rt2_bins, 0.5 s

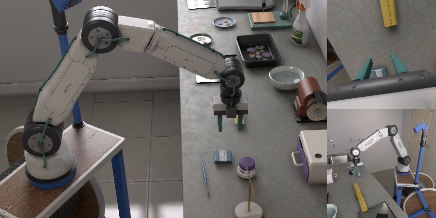R 739 346 63, -3 5 -100, 84 54 0, 54. Camera 1409 -983 1209, -47 66 -58, 84 55 -5

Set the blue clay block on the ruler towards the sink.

0 132 114 123 125 126 125 80
